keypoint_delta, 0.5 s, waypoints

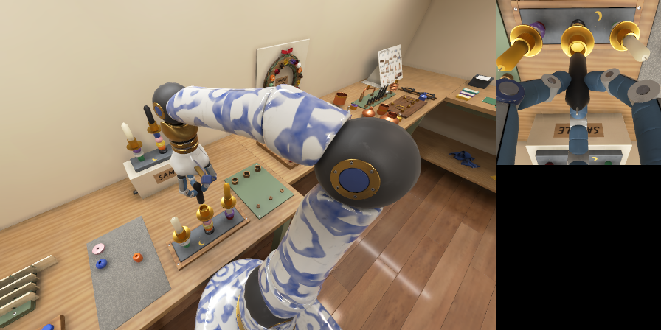R -142 418 346, -1 100 1, -99 -1 -12, 15, tips 0 -16 146, 13 7 145, -13 7 146. Base. Camera 683, 0 69 72, 100 0 0

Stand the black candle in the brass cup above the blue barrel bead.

R500520501486499498515500502t500519489i477486484m524484482 B500500500
